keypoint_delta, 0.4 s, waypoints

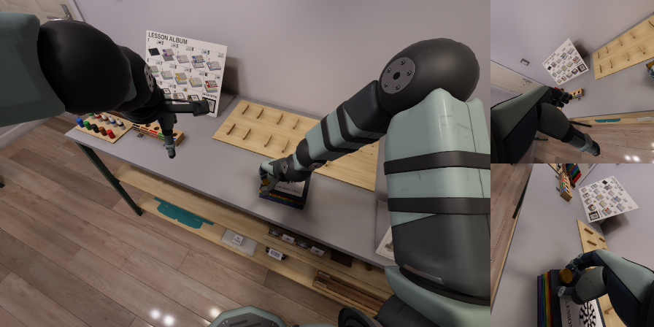R 74 587 402, 1 100 -2, -42 2 91, 28, tips 13 18 105, 21 61 105, 5 57 105, -9 36 48. L -149 305 323, 0 100 0, 21 0 -98, 81, tips 13 10 103, 18 -89 104, 3 -89 105, -11 -90 102. Base. Camera 1457, 0 77 63, 100 0 0

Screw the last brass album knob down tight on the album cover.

R498500501520500532477499472t500500500i500499500m500499500r500500500 L500500500 B500500500
